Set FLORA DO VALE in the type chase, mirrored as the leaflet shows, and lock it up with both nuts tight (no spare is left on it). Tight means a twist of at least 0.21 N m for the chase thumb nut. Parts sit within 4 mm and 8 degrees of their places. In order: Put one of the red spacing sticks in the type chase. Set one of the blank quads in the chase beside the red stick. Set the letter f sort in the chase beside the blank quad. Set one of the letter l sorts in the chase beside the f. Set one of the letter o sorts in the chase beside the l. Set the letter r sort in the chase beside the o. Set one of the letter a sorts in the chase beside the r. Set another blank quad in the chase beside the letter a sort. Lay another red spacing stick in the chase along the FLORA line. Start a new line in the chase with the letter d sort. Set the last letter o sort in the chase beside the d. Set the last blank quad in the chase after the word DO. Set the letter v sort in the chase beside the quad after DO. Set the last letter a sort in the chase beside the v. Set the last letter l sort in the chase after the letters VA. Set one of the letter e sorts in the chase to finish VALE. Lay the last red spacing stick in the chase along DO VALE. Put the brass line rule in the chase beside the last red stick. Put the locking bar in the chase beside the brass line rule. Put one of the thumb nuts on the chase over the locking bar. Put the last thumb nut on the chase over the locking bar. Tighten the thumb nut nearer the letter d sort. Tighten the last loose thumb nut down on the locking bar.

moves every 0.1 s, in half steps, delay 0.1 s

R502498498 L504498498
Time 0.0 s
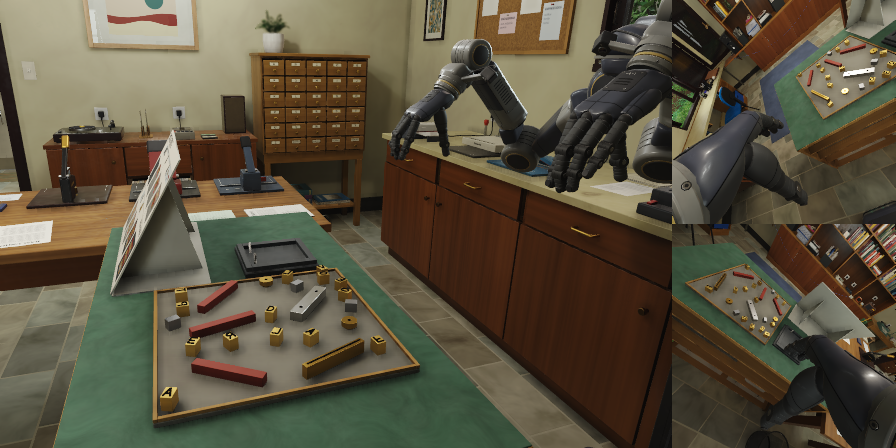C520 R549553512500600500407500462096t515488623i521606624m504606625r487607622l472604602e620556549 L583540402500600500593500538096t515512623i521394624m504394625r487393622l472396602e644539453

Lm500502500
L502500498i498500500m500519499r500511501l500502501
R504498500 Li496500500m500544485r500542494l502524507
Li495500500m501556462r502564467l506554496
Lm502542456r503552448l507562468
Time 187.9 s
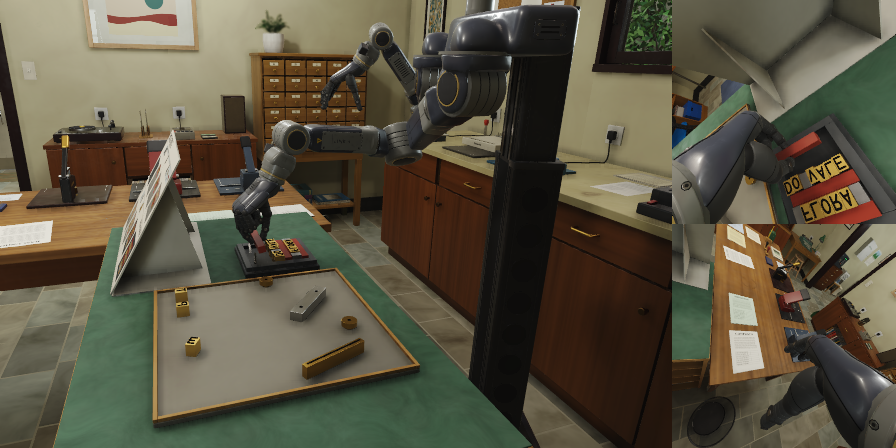C520 R506539636500600500405500530096t515488623i521606624m504606625r487607622l472604602e579543655 L457601504516599505593483534003t515466624i516440625m507455563r490458556l478458551e542553542

L501508513t502487496i501511496r500499500
hold
hold
hold
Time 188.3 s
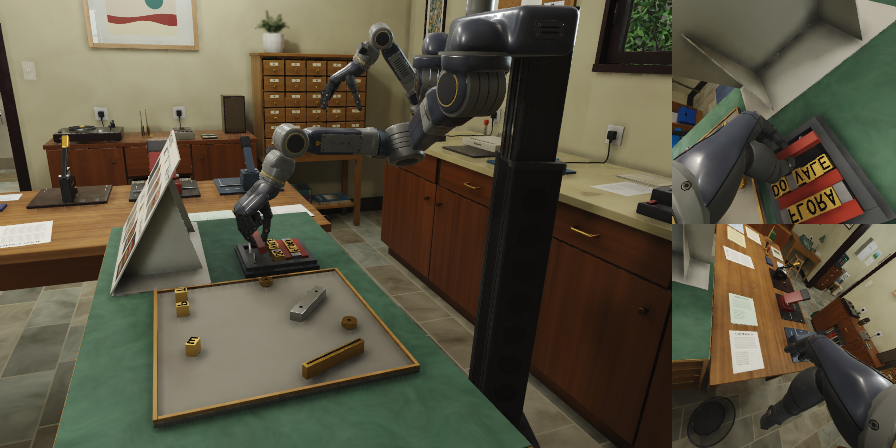C520 R506539636500600500405500530096t515488623i521606624m504606625r487607622l472604602e578543655 L457603507517598505593483531003t515466624i516440625m507455563r490457556l478458551e543554543

hold
L501498496
hold
L501498496
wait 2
L502506498502500502500
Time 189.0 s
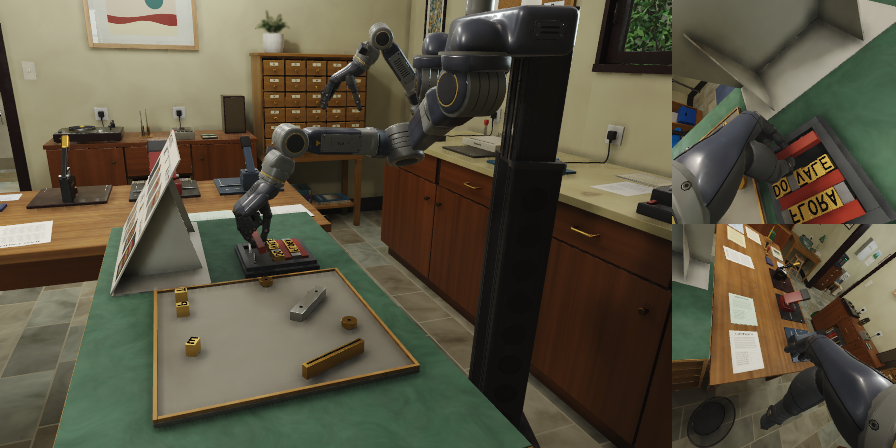C520 R506539636500600500405500530096t515488623i521606624m504606625r487607622l472604602e578543655 L457602507517598505593483531003t516465624i516440625m507455563r490457556l478458551e543554542

L502514498505500503500
L505520497507502504500
L505522495507502504500
L505514495505500503500
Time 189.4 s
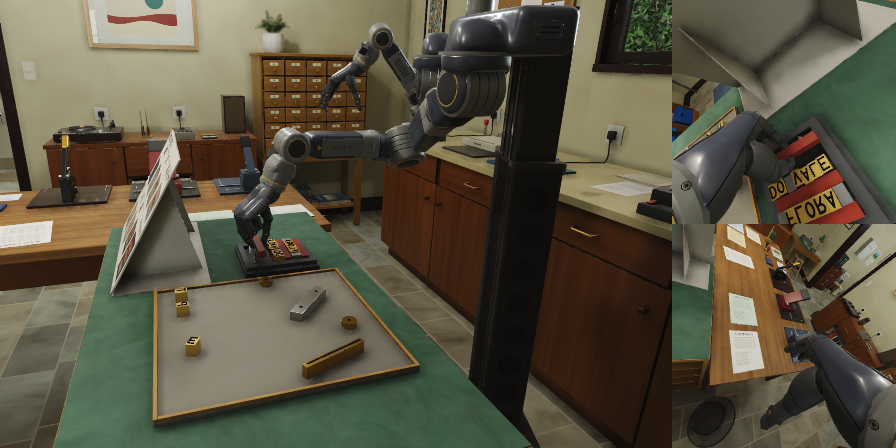C520 R506539636500600500405500530096t515488623i521606624m504606625r487607622l472604602e578543655 L457604507515599508594483531003t516465624i516440625m507455563r490457556l478458551e544555542

L504504493
L504500491
L504500491498500500500
L503504495493500496500
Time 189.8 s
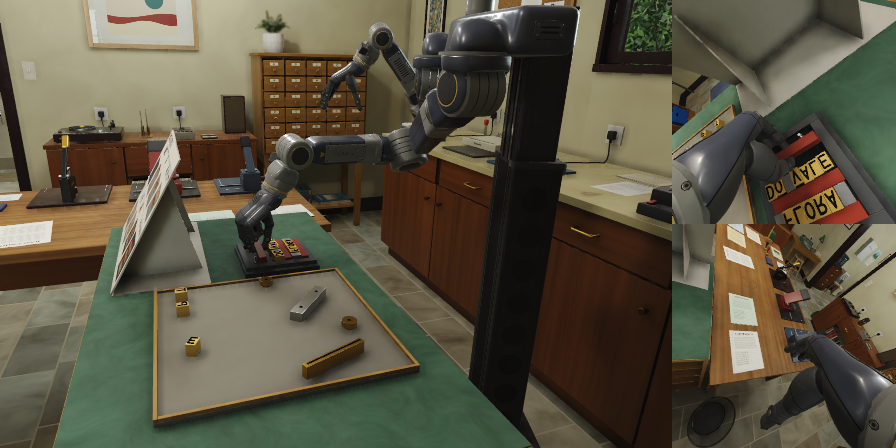C520 R506539636500600500405500530096t515488623i521606624m504606625r487607622l472604602e578543655 L457607506513599511594484530003t516465624i516440625m507455563r490457556l478458551e544556541

L502506500489500495500
L502506500490500498500
L502506500
L502506500
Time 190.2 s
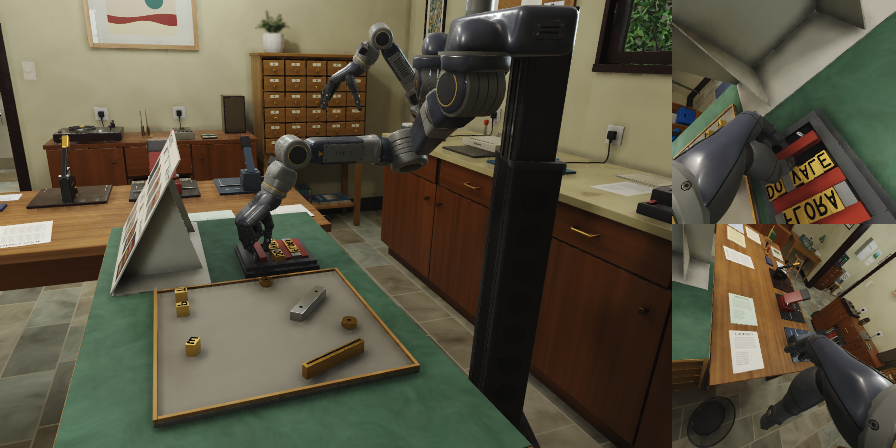C520 R506539636500600500405500530096t515488623i521606624m504606625r487607622l472604602e579543655 L457608506516599505594484531003t516465624i516439625m507455563r490457556l478458551e545557541

hold
hold
hold
hold
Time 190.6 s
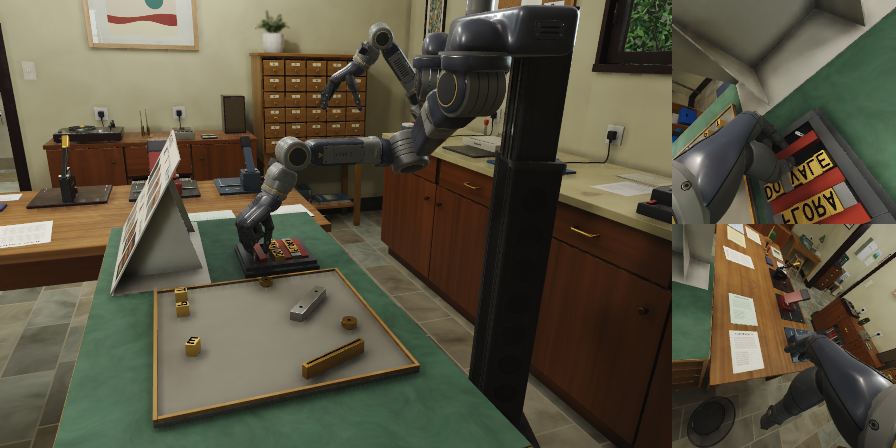C520 R506539636500600500405500530096t515488623i521606624m504606625r487607622l472604602e578543655 L457609506516599504594484531003t516465624i516439625m507455563r490457556l478458551e546558541

hold
L502500500
hold
L502500500
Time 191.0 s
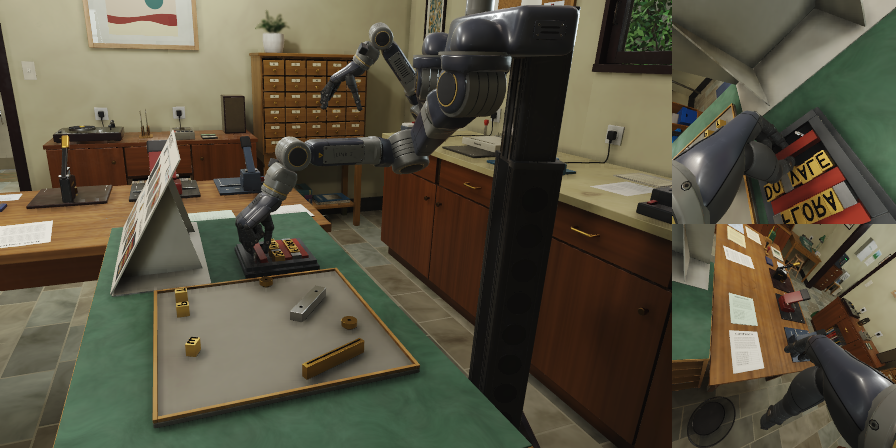C520 R506539636500600500405500530096t515488623i521606624m504606625r487607622l472604602e578543655 L457609506516599504594484531003t516465624i516439625m507455563r490457556l478458551e546558541

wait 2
Lt501494498i501506498
Lt501500500i500501500
Lt500502500i500499500
Lt500503500i500498500
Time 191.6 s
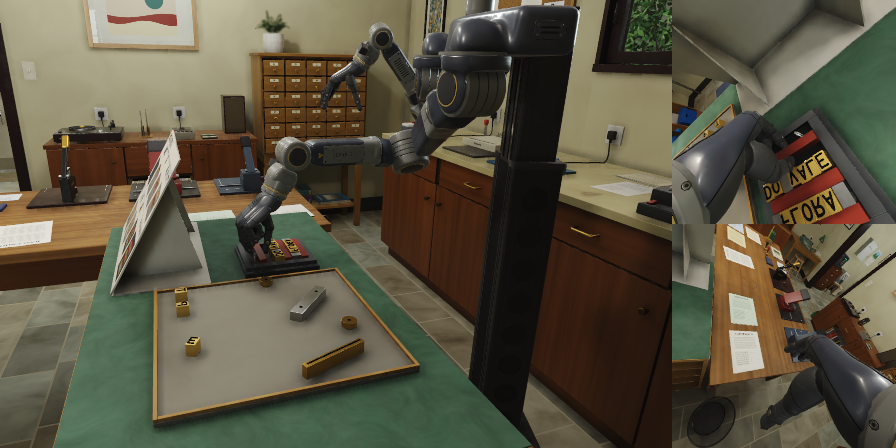C520 R506539636500600500405500530096t515488623i521606624m504606625r487607622l472604602e578543655 L457609506516599504594484531003t516465624i515438625m507455563r490457556l478458551e546558541

Li500498500
hold
Lt500502501
Lt500503501i500501500
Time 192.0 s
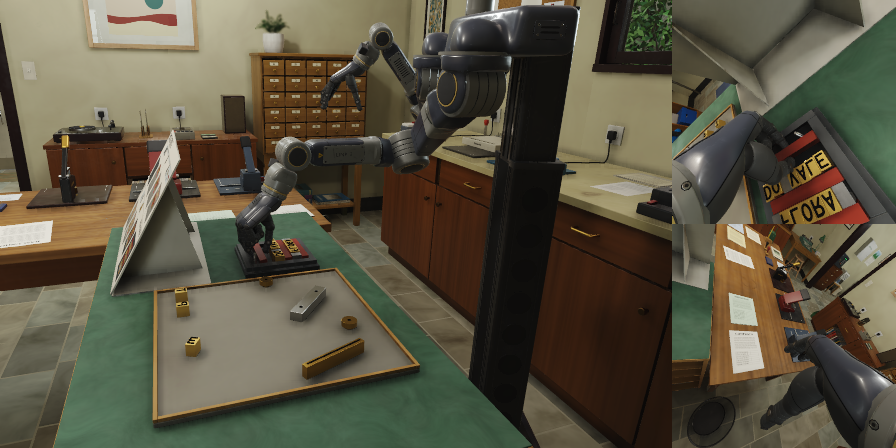C520 R506539636500600500405500530096t515488623i521606624m504606625r487607622l472604602e579543655 L457609506516599504594484531006t515467623i515436625m507455563r490457556l478458551e546558541

L500498498504500493500
L498496498506500481500e452470504
L495494497512500466500
L491492496517498453500t501502500
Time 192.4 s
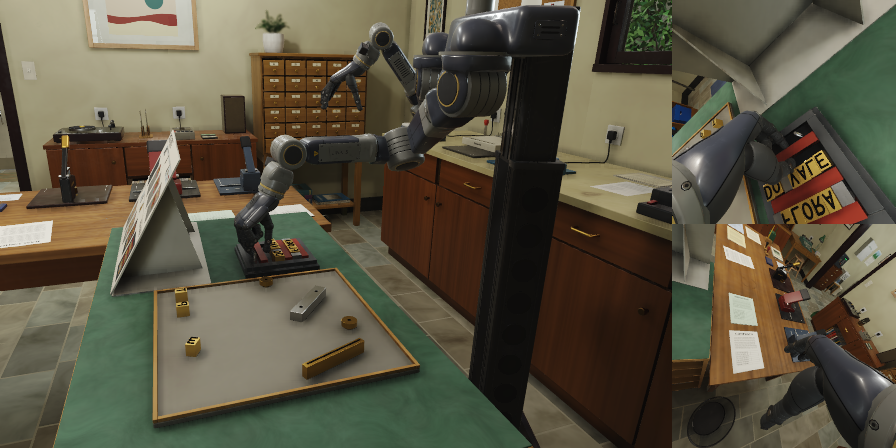C520 R506539636500600500405500530096t515488623i521606624m504606625r487607622l472604602e579543655 L458609506520598506593479531007t515468624i515436625m507455562r490457556l478458551e541555541

L490490492516498454500m500500501
L494492492510500472500t500501500i500499500m500500502r500501502l500501501
L505496497505500487500t500501500m500501507r500500504l501502505
L514496503t499501500i500498500m500501505r500501504l500502504
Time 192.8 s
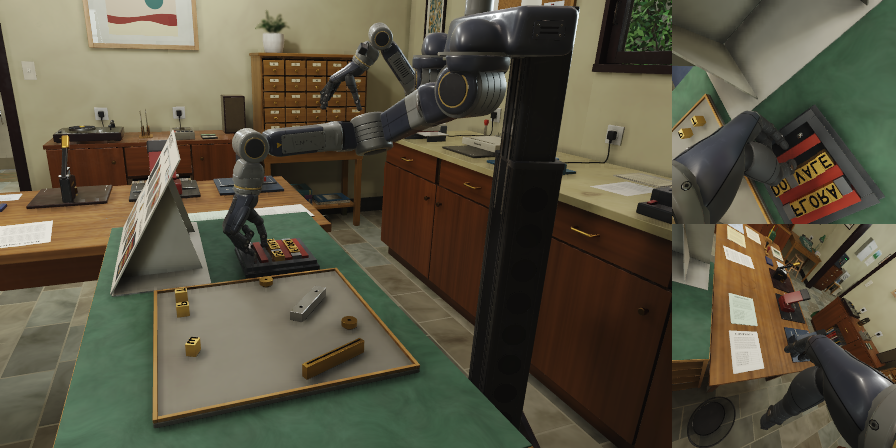C520 R506539636500600500405500530096t515488623i521606624m504606625r487607622l472604602e578543655 L456607506550585516581447527009t516470624i515436625m507455563r490457556l478458551e522546536

L521498505t499502500m500501507r500502506l501502504
L523500505t499501500m499501505r500502505l501502503
L520500504r500502503
L516500504r500500502l500500502
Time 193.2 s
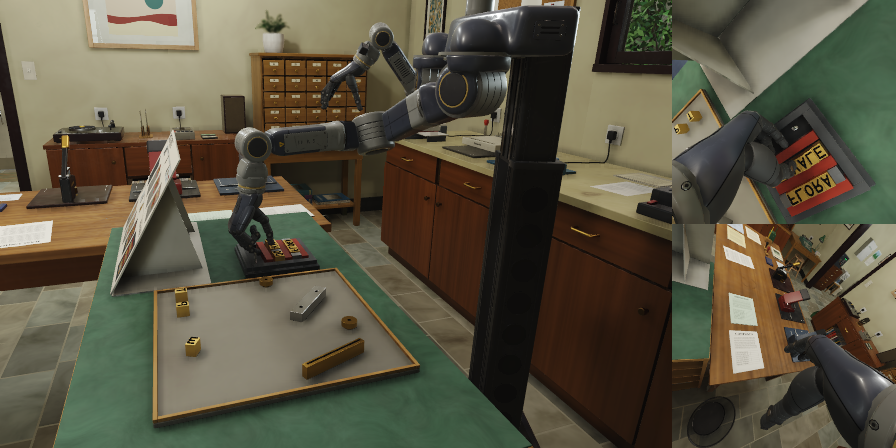C520 R506539636500600500405500530096t515488623i521606624m504606625r487607622l472604602e579543655 L460607507551584517580446527011t515472624i515434625m507457571r490459563l479461556e524546537

hold
L506500499
Li499502500l500499501
Li499503500
hold
L500500498t500498500i500504499m500500501r500500501
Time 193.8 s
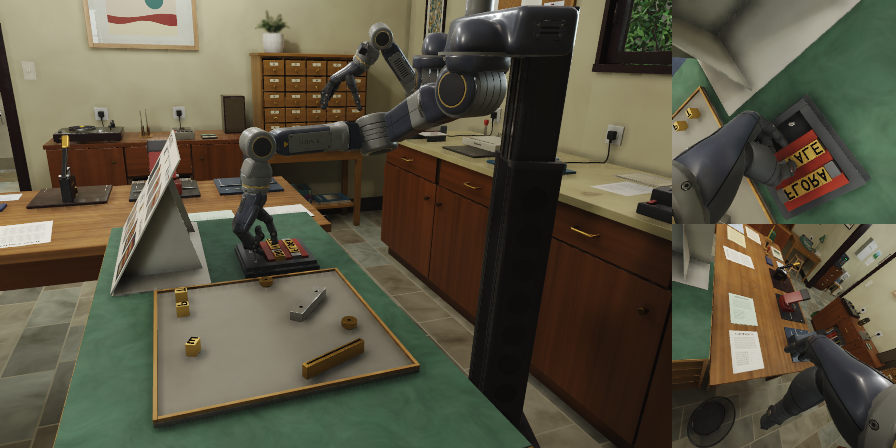C520 R506539636500600500405500530096t515488623i521606624m504606625r487607622l472604602e579543655 L462607508551584517580446527012t515472624i515432626m506457573r490459565l479461559e526547538

L495500495t501493499i502508498m500499500r500500499l500500499
L491498494i502508498m500499498r500500498l500500498
L493496496i501507499m500500497r500500497l501500497
L497482495t500497499i500504499m500500497r500500497e493484503
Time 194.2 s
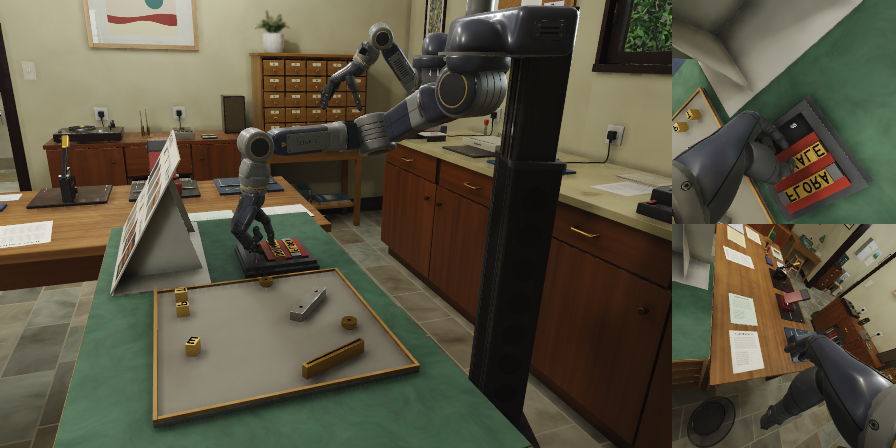C520 R506539636500600500405500530096t515488623i521606624m504606625r487607622l472604602e579543655 L460607507552584517580446527005t516467624i516438624m506456572r490459564l478461558e524547537

L501458494500498500500t499505501i499496501m500500502r500500502l500500502
L511450480499490504500m500501503r500501503
L521462451498476508500
L535476418495458511500m500500502r500500502
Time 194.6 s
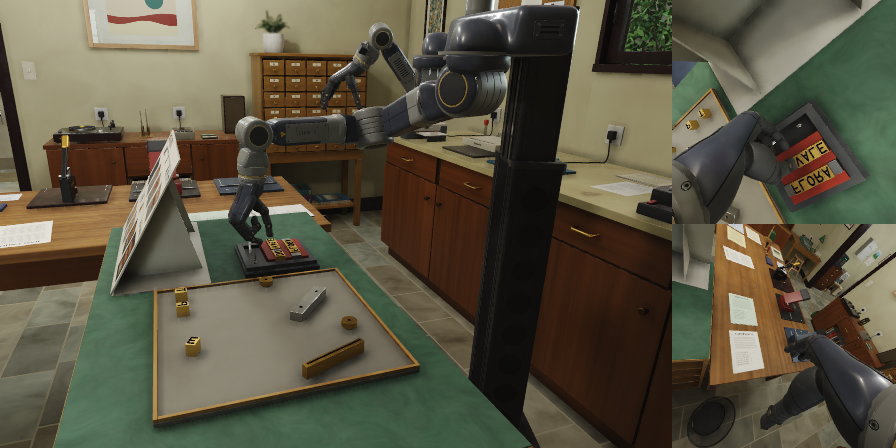C520 R506539636500600500405500530096t515488623i521606624m504606625r487607622l472604602e579543655 L461600505550585518579447530006t515468624i516437625m506457572r490460564l479461558e524543538

L547490390491444512500e506512499
L555496373489436514500e501514494
L558498370486432515500e497520487
L558498372483430513500e490522481
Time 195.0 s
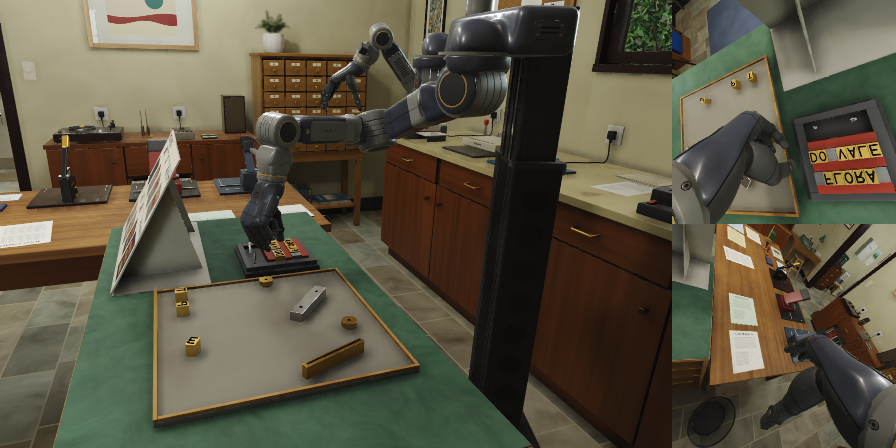C520 R506539636500600500405500530096t515488623i521606624m504606625r487607622l472604602e579543655 L468597487535589529569455557009t515470624i516436625m506457574r490460566l478461559e525545538

L558500372482430508500e481520475
L555500373480432506500e473518467
L555500373478432505500e468518460
L553498373479432503500
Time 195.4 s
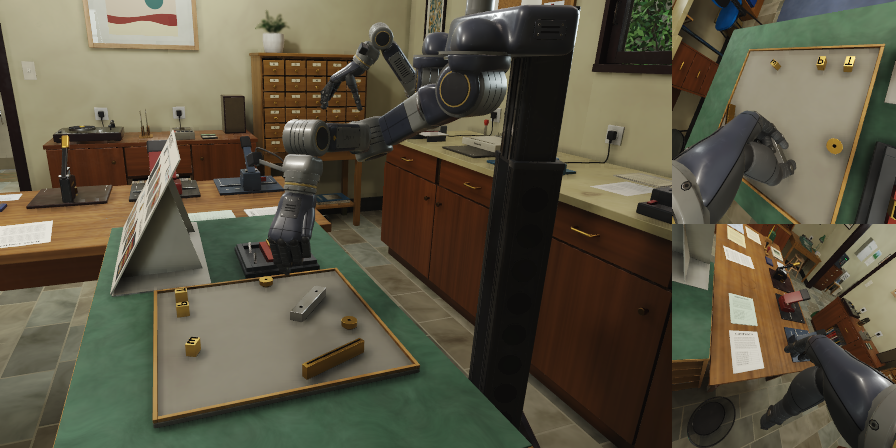C520 R506539636500600500405500530096t515488623i521606624m504606625r487607622l472604602e579543655 L481597455508596528526471592009t515470624i516436625m506457574r490460566l478461559e521550533

L553498375480432500500
L552500376479432495500
L550502376479432493500e450512421
L546510385481436494500e455510418
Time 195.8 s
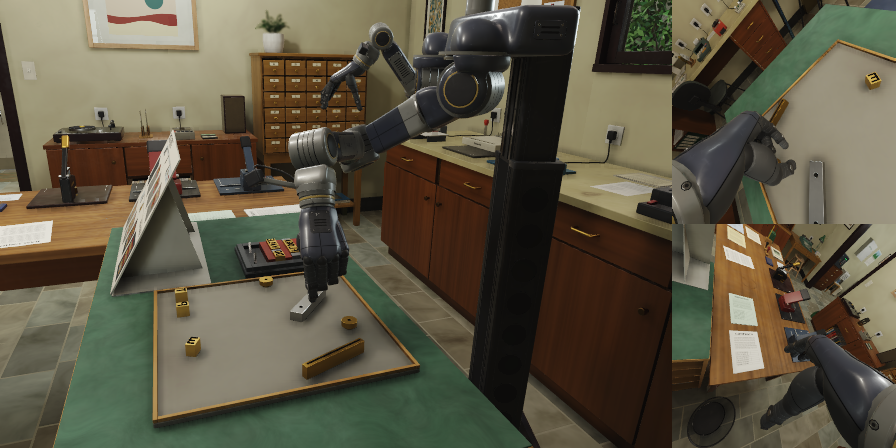C520 R506539636500600500405500530096t515488623i521606624m504606625r487607622l472604602e579543655 L492597427497599513475487596009t515470624i516436625m506457574r490460566l478461559e511553520

L538526402485446493500e469514421
L528534430489462493500
L514530464495480497500
L505518489
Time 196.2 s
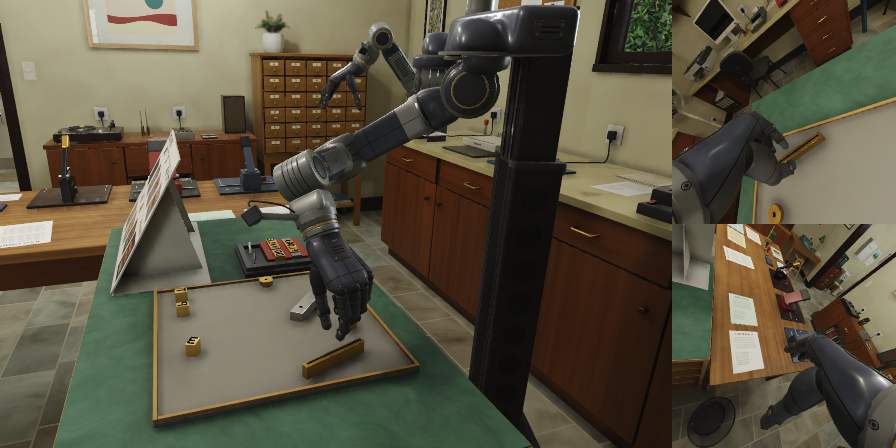C520 R506539636500600500405500530096t515488623i521606624m504606625r487607622l472604602e579543655 L500602406500600501439499579009t515470624i516436625m506457574r490460566l478461559e503556502

L502506498498500500500
hold
L502500500
hold
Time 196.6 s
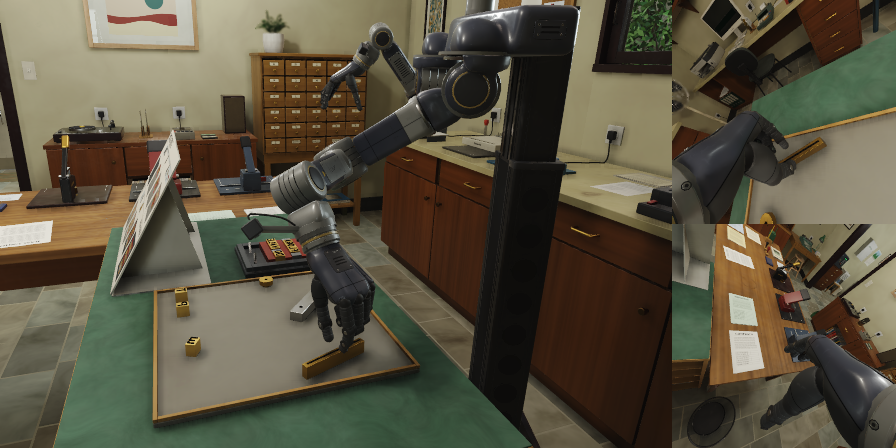C520 R506539636500600500405500530096t515488623i521606624m504606625r487607622l472604602e579543655 L501604404500600500437500577009t515470624i516436625m506457574r490460566l478461559e504557501

L500504498
L498508500
L498516500
L498522500
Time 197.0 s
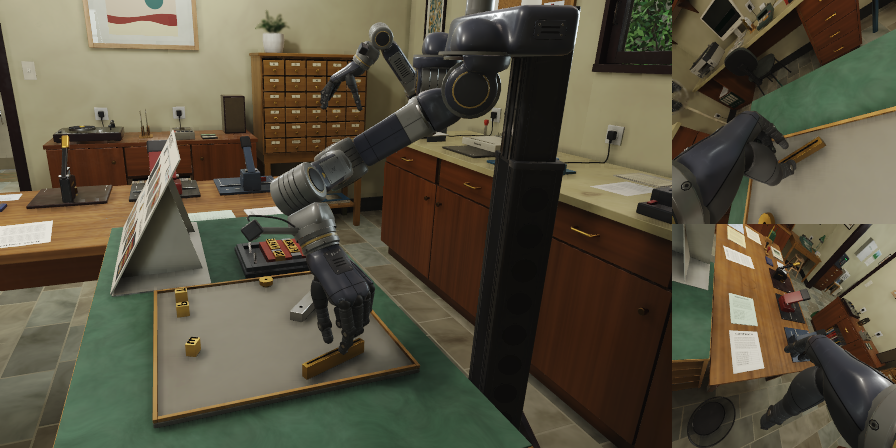C520 R506539636500600500405500530096t515488623i521606624m504606625r487607622l472604602e579543655 L500605404500600500437500577009t515470624i516436625m506457574r490460566l478461559e504558501

L500520498
L502510498
L502502498
hold
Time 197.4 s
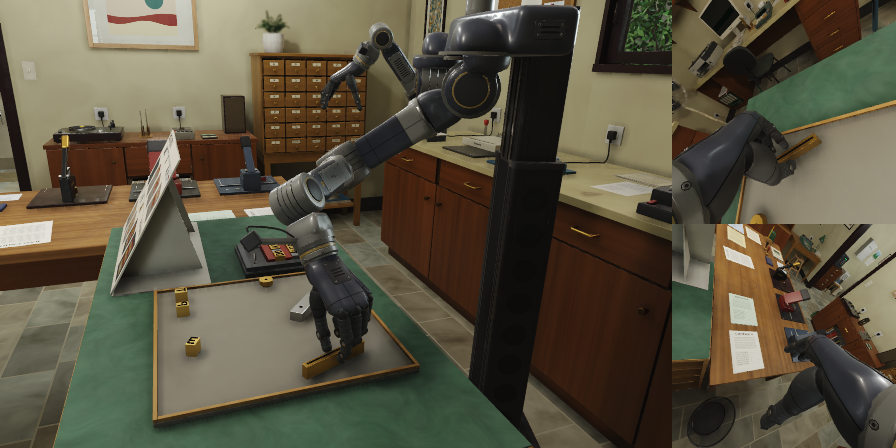C520 R506539636500600500405500530096t515488623i521606624m504606625r487607622l472604602e579543655 L500609404500600500437500577009t515470624i516436625m506457574r490460566l478461559e505559501

hold
Lt500495500i500504500
hold
Lt500495500i500504500
Lt500496500i500504500
Lt500496500i500504500
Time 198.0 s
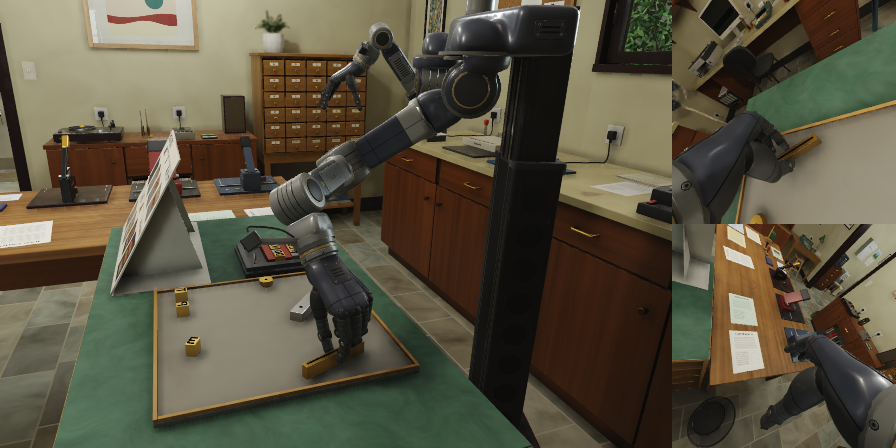C520 R506539636500600500405500530096t515488623i521606624m504606625r487607622l472604602e579543655 L500609404500600500437500577003t515466624i516439625m506457574r490460566l478461559e505559501

Lt500501500i500505500
Lt500496499i500503499
Lt501491497i502508497m500500498r500500497l501500499
Lt501485495i502512495m500500497l501500497
Li502512495
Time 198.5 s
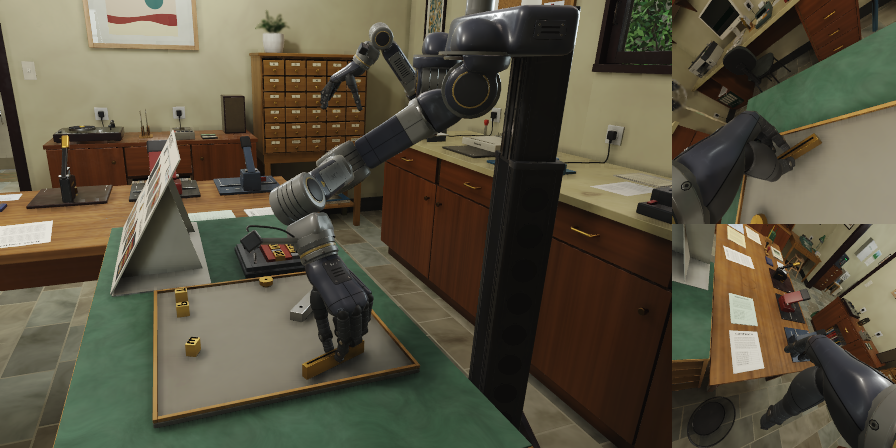C520 R506539636500600500405500530096t515488623i521606624m504606625r487607622l472604602e579543655 L500609404500600500437500577001t515465625i516442625m506457574r490460566l479461559e505559501

L500496500t501485495i502513495m500500497r500500497
L502486500m500500497l500500498
L502468500500500502500m500500497r500500497l500500498
L502448500t502486495m500500497r500500497l501499498e483474504
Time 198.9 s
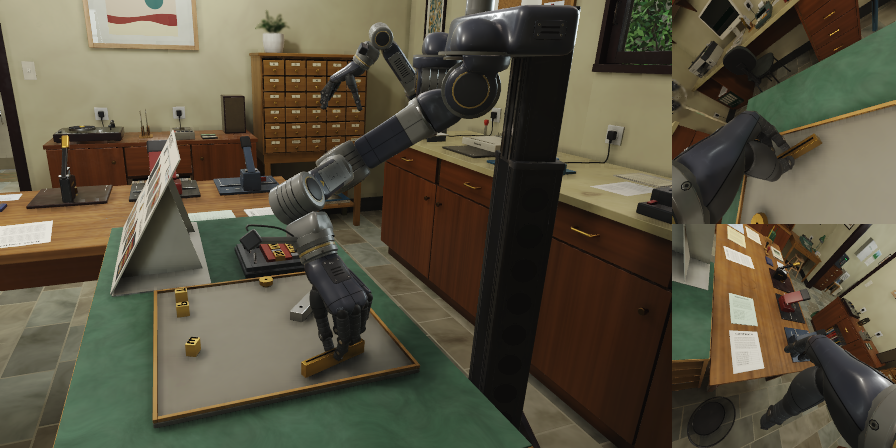C520 R506539636500600500405500530096t515488623i521606624m504606625r487607622l472604602e579543655 L500608404500600500437500577000t515464624i516442625m506456570r491460562l479461556e505559501

L495444515502508500500m500500497l501499498
L485458540504522501500m500500497r499500497l500499498
L472478572503540503500
L459492599505556503500m500500497r499499498l500499498
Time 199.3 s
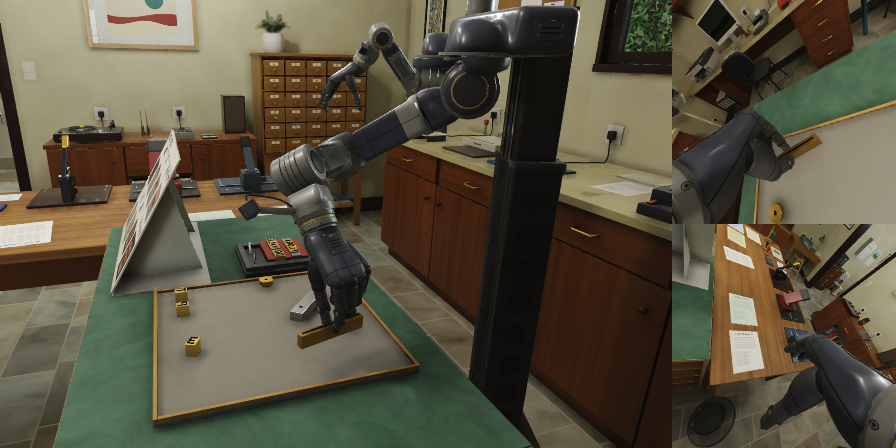C520 R506539636500600501405500530096t515488623i521606624m504606625r487607622l472604602e579543655 L498598409499600501443498582000t515464624i516442625m506456566r491460559l479460553e504555506

L451496616507564504500e567500595
L448498620510566502500e569492587
L448500620510566500500m500499499r500498499l500499499e568494573
L448500620510568500500e568496560
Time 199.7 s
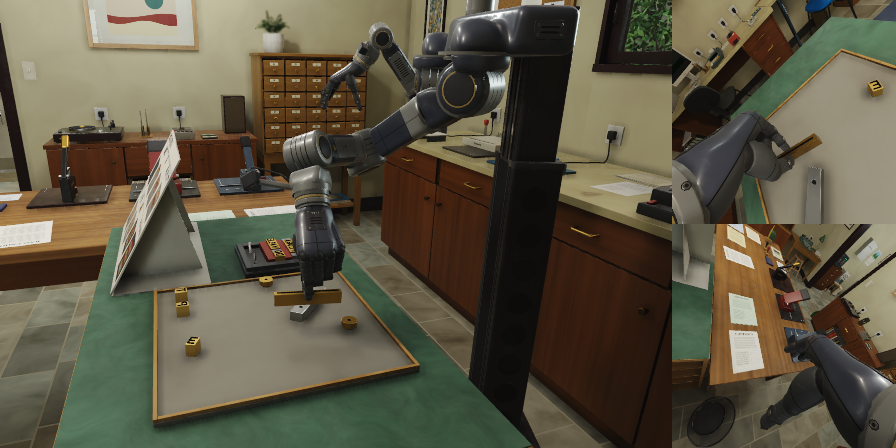C520 R506539636500600500405500530096t515488623i521606624m504606625r487607622l472604602e579543655 L488597433499600507486493599000t515464624i516442625m506456564r490459557l479459551e518555526

L447498619511568498500e561494549
L446498621511568496500e551490538
L446498621511568496500e542490530
L446498621509566496500e534490522
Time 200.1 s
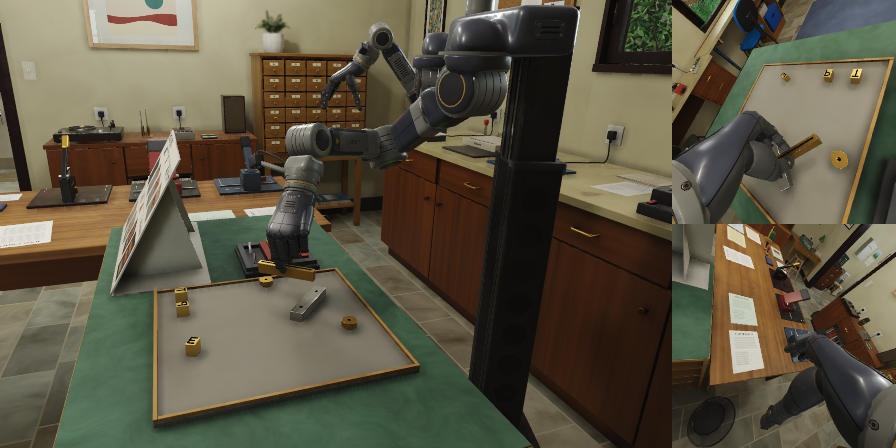C520 R506539636500600500405500530096t515488623i521606624m504606625r487607622l472604602e579543655 L476597461506599513537486592000t515464624i516442625m506455563r490457556l478458551e532554537

L446498623509566496500e523490517
L444498623508568494500e511488513
L447506615506564493500e503490507
L454520604505556495500e498496502
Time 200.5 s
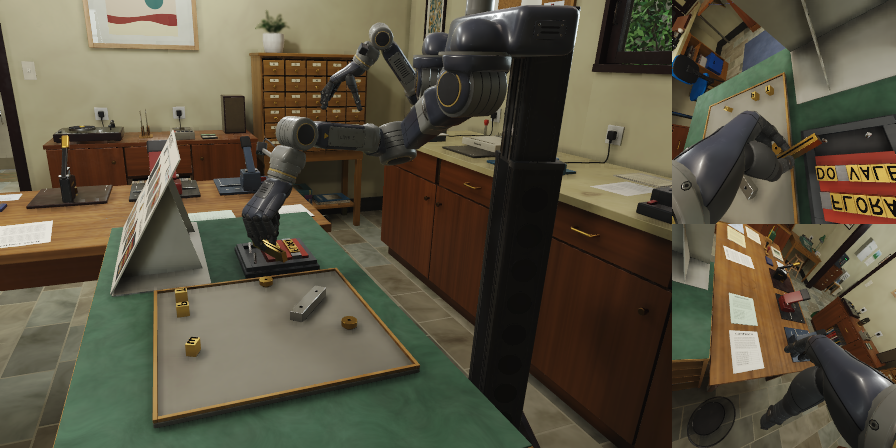C520 R506539636500600500405500530096t515488623i521606624m504606625r487607622l472604602e579543655 L464597488517598513577479560000t515464624i516442625m506455563r490457556l478458551e538552541

L466522578505542497500e496500499
L482510543502524498500e494496499
L493500515502510498500
hold
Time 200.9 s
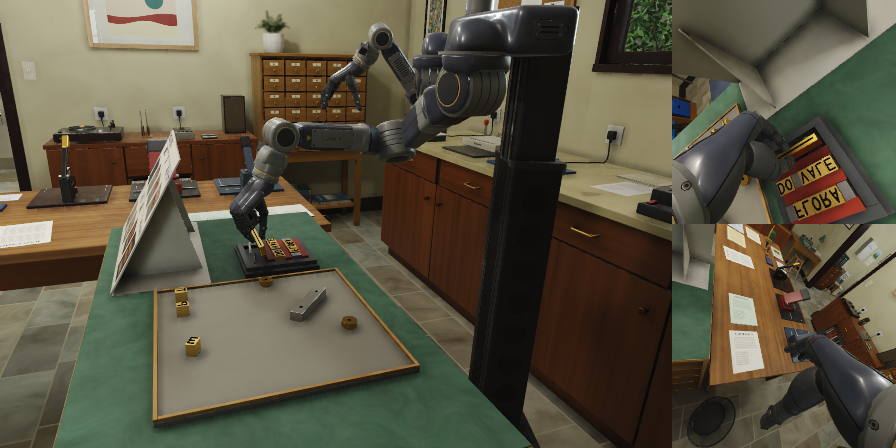C520 R506539636500600500405500530096t515488623i521606624m504606625r487607622l472604602e579543655 L456601506524597508591474532000t515464624i516442625m506455563r490457556l478458551e538552541

hold
hold
L502498498
L502500498502500502500
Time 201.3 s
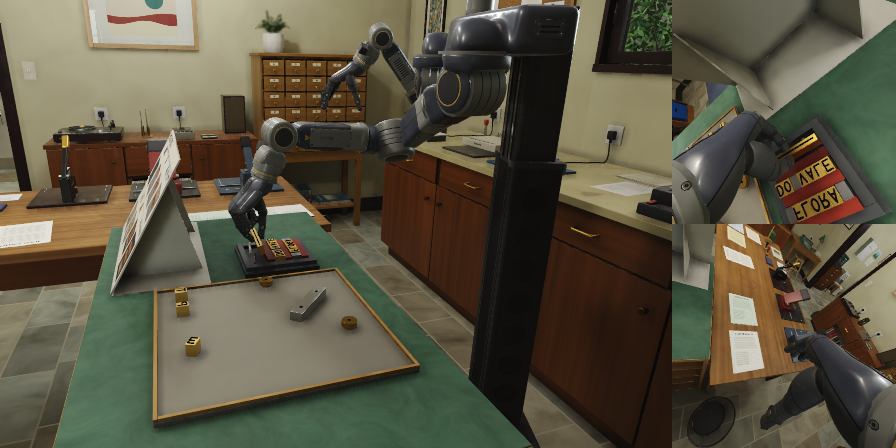C520 R506539636500600500405500530096t515488623i521606624m504606625r487607622l472604602e579543655 L456601507525597508591474531000t515464624i516442625m506455563r490457556l478458551e537551541

L505506495509498506500
L506514491515496507500
L506518493
L503516495504500501500
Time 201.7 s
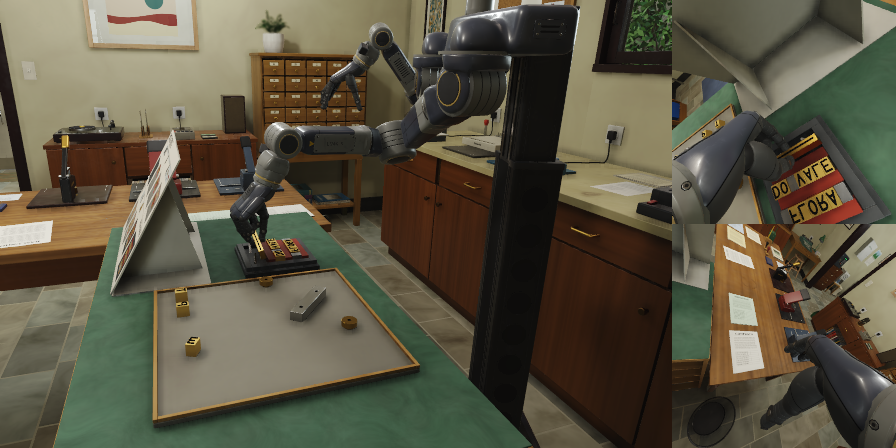C520 R506539636500600500405500530096t515488623i521606624m504606625r487607622l472604602e579543655 L456603506521597515592475531000t515464624i516442625m506455563r490457556l478458551e538552541

L503508495
L504500491
L504498493498500500500
L503500495496498499500
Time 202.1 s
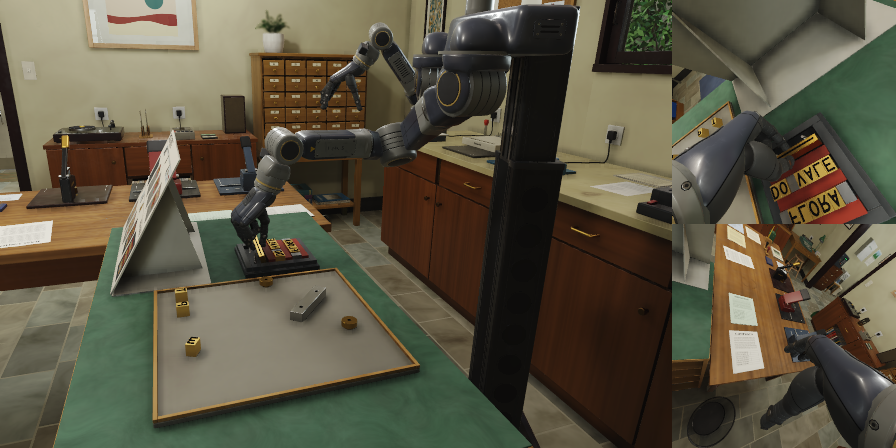C520 R506539636500600500405500530096t515488623i521606624m504606625r487607622l472604602e579543655 L457605505521596516592475530000t515464624i516442625m506455563r490457556l478458551e538553540

L502502498492500498500
L502504500488500497500
L502506500
L502508500498500498500
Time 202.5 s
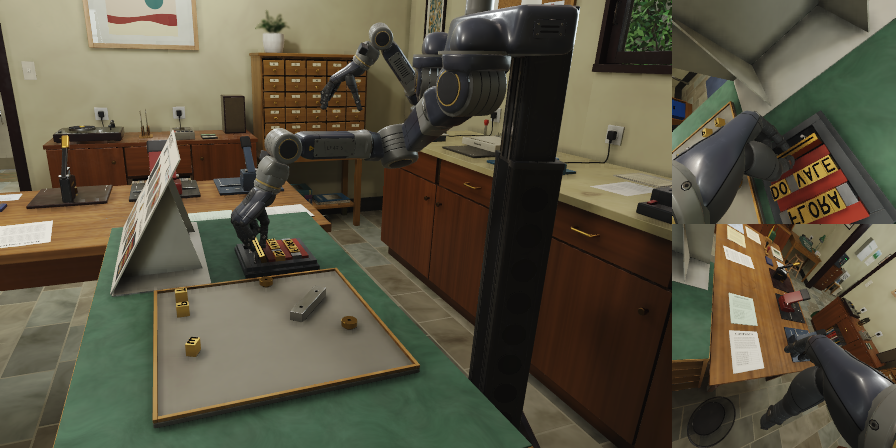C520 R506539636500600500405500530096t515488623i521606624m504606625r487607622l472604602e579543655 L457606505522597510592476532000t515464624i516442625m506455563r490457556l478458551e539554540

L502504500
hold
hold
L502500498t502490497i502510497
Lt501497499i501503499
